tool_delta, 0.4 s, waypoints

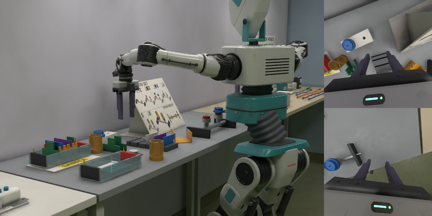R 458 353 2578, 0 100 0, 87 0 49, 56. L -168 372 2134, 1 100 1, 66 -1 75, 64. Base. Camera 1281, 0 15 99, 100 0 0

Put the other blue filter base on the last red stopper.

R500500500500500500500 L548367519502500484500 B500500500
